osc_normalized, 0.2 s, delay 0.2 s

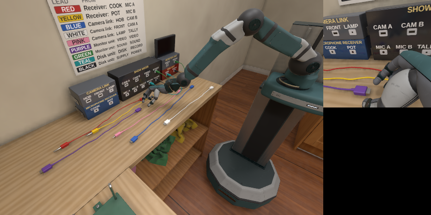R 549 -555 45, 74 -8 -67, -11 -99 0, 19, tips 15 24 124, 16 71 125, 7 43 74. Base. Camera 998 -42 540, -59 -52 -62, -66 75 0

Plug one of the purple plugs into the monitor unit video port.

[0.109, -0.062, -0.053, 0.003, 0.040, 0.037, 0.62, 0.000, 0.000, 0.000, 0.000, 0.000, 0.000, 0.000, 0.000, 0.000, 0.000, 0.000, 0.000]
